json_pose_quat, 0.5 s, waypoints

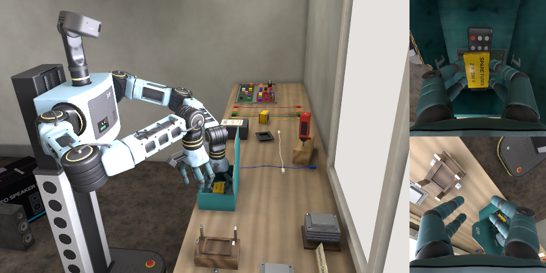R 488 -202 209, 1 8 -100, -75 66 5, 45, tips 18 -31 131, 19 30 131, -19 30 131, -19 -30 131. L 520 22 46, 0 0 -100, 100 -1 0, 36, tips 19 24 131, 19 -28 131, -19 -26 131, -19 27 131. Base. Camera 692 -1074 776, -17 89 -42, 98 16 -6
{"right": {"position": [0.488, -0.202, 0.209], "rotation": [0.018, -0.410, 0.911, 0.033], "gripper": 0.045, "thumb": [0.018, -0.031, 0.131], "index": [0.019, 0.030, 0.131], "middle": [-0.019, 0.030, 0.131], "ring": [-0.019, -0.030, 0.131]}, "left": {"position": [0.520, 0.022, 0.046], "rotation": [0.001, -0.711, -0.703, -0.002], "gripper": 0.036, "thumb": [0.019, 0.024, 0.131], "index": [0.019, -0.028, 0.131], "middle": [-0.019, -0.026, 0.131], "ring": [-0.019, 0.027, 0.131]}, "base": [0.000, 0.000, 0.000]}

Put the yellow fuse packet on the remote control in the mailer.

{"right": {"position": [0.490, -0.195, 0.217], "rotation": [0.027, -0.532, 0.846, 0.035], "thumb": [0.018, -0.030, 0.131], "middle": [-0.019, 0.031, 0.131]}, "left": {"position": [0.520, 0.022, 0.045], "rotation": [-0.001, -0.711, -0.703, -0.002], "gripper": 0.021, "thumb": [0.019, 0.013, 0.128], "index": [0.019, -0.010, 0.126], "middle": [-0.019, -0.009, 0.126], "ring": [-0.019, 0.011, 0.127]}}
